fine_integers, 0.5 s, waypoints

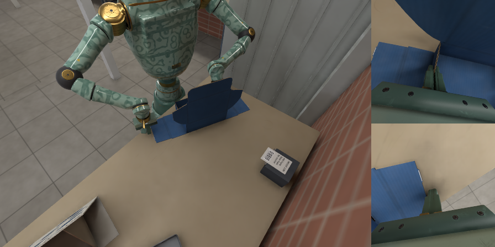R 344 -305 12, 0 0 -100, -18 -98 0, 0. L 442 112 52, 52 -9 -85, -17 -99 0, 2. Base. Camera 917 -411 836, -50 30 -81, 54 84 -2
34413,-30517,1200,31263,-2914,-3,0,44197,11238,5184,29654,-2555,8507,214,0,0,0

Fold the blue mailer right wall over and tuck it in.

34660,-29743,1066,31260,-2920,8,11,44041,11260,4550,29667,-2556,8415,24,6,1,0
